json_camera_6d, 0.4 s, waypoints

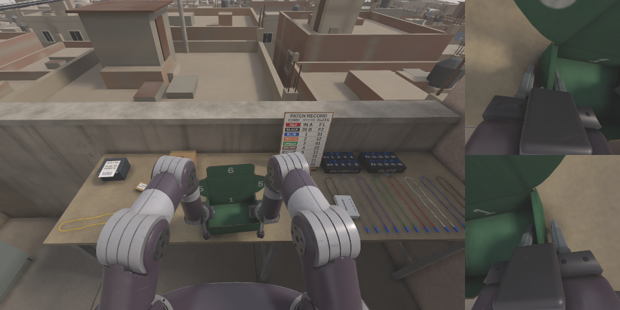R 111 256 905, -9 19 98, 99 -5 10, 34. L -117 265 898, 7 22 97, 99 -12 -4, 34. Base. Camera 843, 0 -72 -69
{"right": {"position": [0.111, 0.256, 0.905], "rotation": [-0.064, -0.980, 0.189, 0.994, -0.046, 0.097], "gripper": 0.034}, "left": {"position": [-0.117, 0.265, 0.898], "rotation": [-0.108, -0.968, 0.226, 0.992, -0.120, -0.040], "gripper": 0.034}, "base": [0.000, 0.000, 0.000]}

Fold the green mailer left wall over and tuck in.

{"right": {"position": [0.114, 0.232, 0.875], "rotation": [-0.072, -0.948, 0.311, 0.994, -0.043, 0.100], "gripper": 0.034}, "left": {"position": [-0.119, 0.257, 0.887], "rotation": [-0.115, -0.958, 0.262, 0.989, -0.134, -0.055], "gripper": 0.034}, "base": [0.000, 0.000, 0.001]}
